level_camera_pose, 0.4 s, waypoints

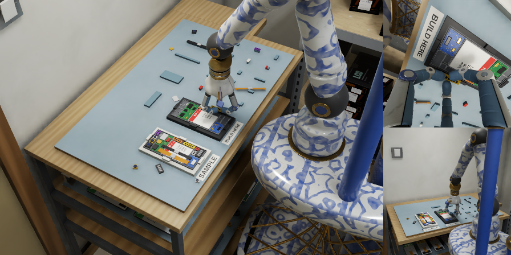R 50 1078 1053, 0 100 0, -86 0 52, 11, tips 0 -14 132, 11 6 133, -12 6 132. Base. Camera 1120, -2 74 67, 100 3 0
R512769513500600500414500552011t500500500i500500500m500500500 B500500500

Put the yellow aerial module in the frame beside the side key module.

R511771512499600500414500552009i498500499m501500499
